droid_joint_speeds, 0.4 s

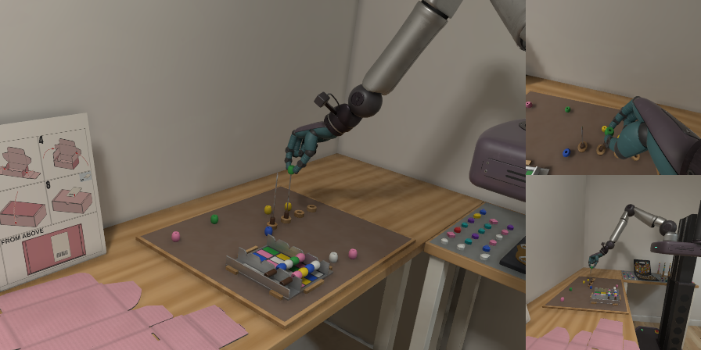R joints 26 63 23 99 -18 -16 15, 616 10 159, 7 37 -93, 98 -17 0, 4, tips 15 33 123, 16 60 125, 7 45 63, -10 42 56, -22 41 51. Torso joints 882. Base. Camera -160 971 593, 63 -69 -35, -71 -69 9

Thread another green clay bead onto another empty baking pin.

[-0.04, 0.41, -0.06, -0.24, -0.06, -0.16, -0.06, 1.00, 0.000, 0.000, 0.000, 0.000, 0.000, 0.000, 0.000, 0.000, 0.000, 0.000, 0.000, 0.000, 0.000, 0.000, 0.000, 0.000, 0.000, 0.000, 0.000]
